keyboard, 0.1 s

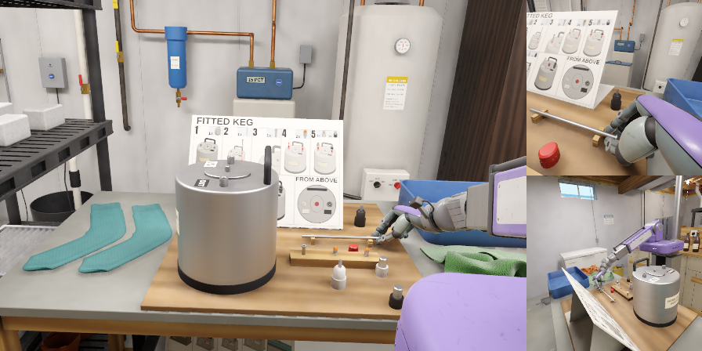R 301 458 897, -57 81 14, 2 -16 99, 3, tips 15 40 121, 23 58 122, 7 57 123, -8 31 76, -18 32 68. Base. Camera 490, 1 32 95, 100 -3 0

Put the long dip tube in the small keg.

> x3 thumb 0 0 2 ring 0 -1 -2 little 1 0 -2
